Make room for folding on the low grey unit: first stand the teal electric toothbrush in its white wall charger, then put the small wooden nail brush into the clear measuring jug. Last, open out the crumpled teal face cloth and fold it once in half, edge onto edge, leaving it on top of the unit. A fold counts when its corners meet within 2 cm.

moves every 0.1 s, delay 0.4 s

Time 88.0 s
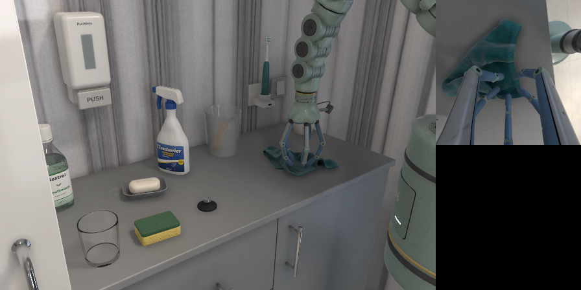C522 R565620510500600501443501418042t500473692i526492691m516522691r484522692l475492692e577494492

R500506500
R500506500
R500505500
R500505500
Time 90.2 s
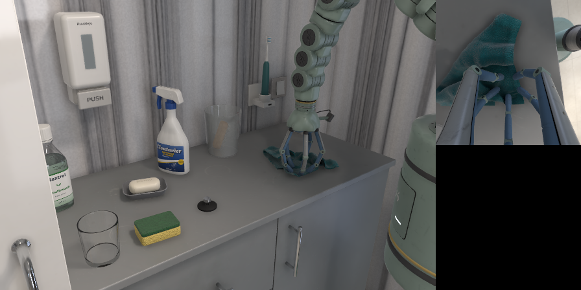C522 R566627511500600501435501424042t500473691i526492691m516522691r484522691l474492691e576499494

R506501503500519500500
R507501503500520500500t500500501r499501500
R507502502500520499500i501500501
R507502503500519499500i502499501
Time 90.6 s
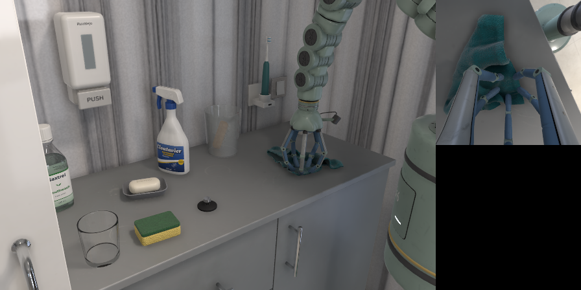C522 R568627512500600500417500444041t500473691i525492691m516522691r484522691l474492691e578499495

R507502503500519500500
R507502502499519500500t500499500l498499501
R507501502499519500500t500498500
R507502502500519500500
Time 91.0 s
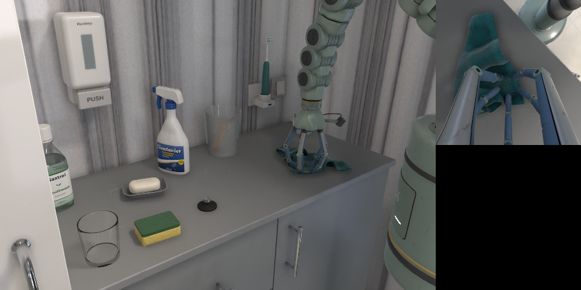C522 R571627513500600500405500469041t500474692i525492691m516522691r484522691l474492691e579499496

R507502501500520500500
R507501501500520500500
R507502500500519499500
R508502500500519499500
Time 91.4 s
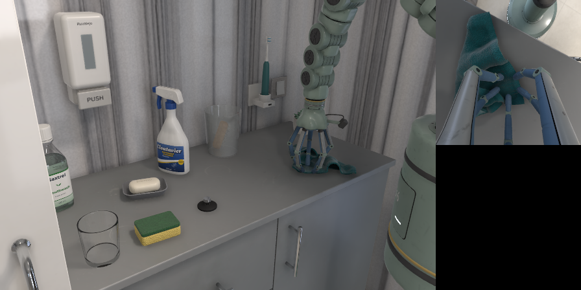C522 R574627514500600500400500496042t500473691i526492692m516522691r484522691l474492691e581499497

R508501500500519500500
R508502500500520500500t500499501r500500501
R508502500500519500500
R508501500499519500500
